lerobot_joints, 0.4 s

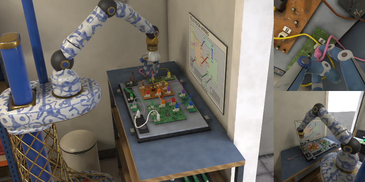R joints -13 44 8 89 -8 50 -73, 543 156 71, -5 -2 -100, -12 99 -2, 18, tips 0 28 102, 10 3 148, -13 -1 148. Torso joints 589. Base. Camera 107 -1742 1053, 15 86 -49, 98 -21 -6
{"j1.pos": -12.6, "j2.pos": 44.2, "j3.pos": 8.0, "j4.pos": 89.3, "j5.pos": -7.7, "j6.pos": 50.1, "j7.pos": -73.3, "grip.pos": 13, "thumb_x.pos": 0.0, "thumb_y.pos": 28.0, "thumb_z.pos": 101.6, "index_x.pos": 9.8, "index_y.pos": 2.9, "index_z.pos": 147.8, "middle_x.pos": -12.7, "middle_y.pos": -1.2, "middle_z.pos": 147.9, "t1.pos": 589.4, "forward.pos": 0.0, "left.pos": 0.0, "turn_left.pos": 0.0}

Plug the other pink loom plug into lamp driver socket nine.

{"j1.pos": -12.5, "j2.pos": 44.3, "j3.pos": 8.0, "j4.pos": 88.9, "j5.pos": -7.7, "j6.pos": 50.3, "j7.pos": -73.4, "grip.pos": 2, "thumb_x.pos": 0.0, "thumb_y.pos": 27.9, "thumb_z.pos": 101.6, "index_x.pos": -1.9, "index_y.pos": 1.2, "index_z.pos": 142.6, "middle_x.pos": -0.1, "middle_y.pos": -0.1, "middle_z.pos": 143.4, "t1.pos": 589.4, "forward.pos": 0.1, "left.pos": 0.0, "turn_left.pos": 0.0}
